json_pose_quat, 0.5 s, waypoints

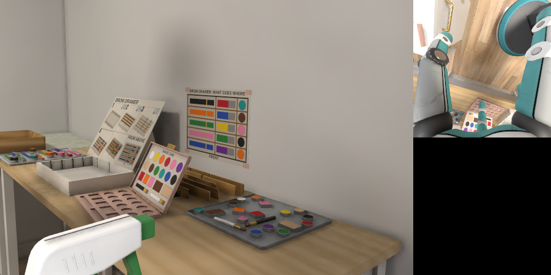R 435 -247 220, 0 0 -100, 0 100 0, 158, tips 0 -90 147, 113 -37 129, 53 73 147, -53 73 147, -113 -37 129. Base. Camera 800 -848 347, 13 98 -15, 99 -13 2
{"arm": {"position": [0.435, -0.247, 0.220], "rotation": [0.001, 0.000, -1.000, 0.000], "gripper": 0.158, "thumb": [0.000, -0.090, 0.147], "index": [0.113, -0.037, 0.129], "middle": [0.053, 0.073, 0.147], "ring": [-0.053, 0.073, 0.147], "little": [-0.113, -0.037, 0.129]}, "base": [0.000, 0.000, 0.000]}

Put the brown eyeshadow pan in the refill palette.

{"arm": {"position": [0.435, -0.247, 0.219]}, "base": [0.113, -0.047, 0.091]}
